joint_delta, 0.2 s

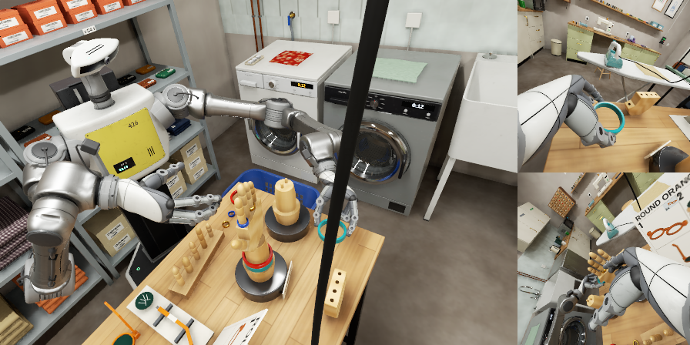R joints 65 31 -5 90 -108 82 -96, 658 -14 324, -10 95 -28, 95 0 -32, 104, tips 9 -10 133, 25 112 135, 7 113 135, -11 113 131. L joints 56 56 -38 72 -102 43 -122, 819 242 83, 27 -73 -63, -93 -38 3, 44, tips 12 -10 134, 17 -92 135, 6 -47 71, -11 -44 62. Torso joints 608. Base. Camera 1120 -190 728, -62 45 -65, 67 74 -12

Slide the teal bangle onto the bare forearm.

R501500500500500500500500 L525529515537522548511485t501476498i502523498m501500498r500499498
